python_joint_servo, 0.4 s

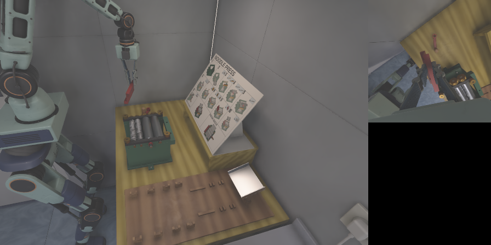R joints -10 16 18 112 -8 54 -41, 417 172 237, -1 -3 -100, 95 -31 0, 16. Torso joints 388. Base. Camera 403 -780 700, 24 75 -62, 96 -28 4
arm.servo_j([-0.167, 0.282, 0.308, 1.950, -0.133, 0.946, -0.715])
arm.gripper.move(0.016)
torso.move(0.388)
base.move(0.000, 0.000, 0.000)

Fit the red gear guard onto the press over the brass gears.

arm.servo_j([-0.159, 0.291, 0.189, 1.956, -0.156, 0.933, -0.382])
arm.gripper.move(0.006)
